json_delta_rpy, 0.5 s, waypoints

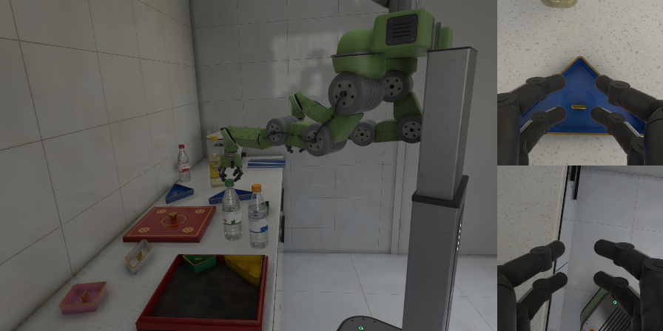R 529 -247 216, 27 -32 -91, -77 -64 0, 27, tips 18 -22 146, 18 22 146, -18 22 146, -18 -22 146. L 742 1 106, 38 -32 -87, -65 -76 0, 27, tips 18 22 146, 18 -22 147, -18 -22 146, -18 19 147. Base. Camera -222 1059 538, 61 -75 -26, -79 -61 -6

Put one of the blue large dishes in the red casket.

{"right": {"position": {"x": 0.1, "y": -0.1, "z": 0.0}, "thumb": {"thumb_x": 0.0, "thumb_y": -0.1, "thumb_z": 0.0}, "index": {"index_x": 0.0, "index_y": 0.3, "index_z": 0.1}, "middle": {"middle_x": 0.0, "middle_y": 0.3, "middle_z": 0.1}, "ring": {"ring_x": 0.0, "ring_y": -0.3, "ring_z": 0.1}}, "left": {"position": {"x": 2.4, "y": -1.8, "z": -53.4}, "rotation": {"roll": -0.3, "pitch": -0.4, "yaw": 0.0}, "thumb": {"thumb_x": 0.0, "thumb_y": 0.1, "thumb_z": 0.0}, "index": {"index_x": 0.0, "index_y": -0.6, "index_z": -0.3}, "middle": {"middle_x": 0.0, "middle_y": 0.0, "middle_z": -0.2}, "ring": {"ring_x": 0.0, "ring_y": 2.0, "ring_z": -1.0}}, "base": {"forward": 0.1, "left": -0.1, "turn_left": 0.0}}
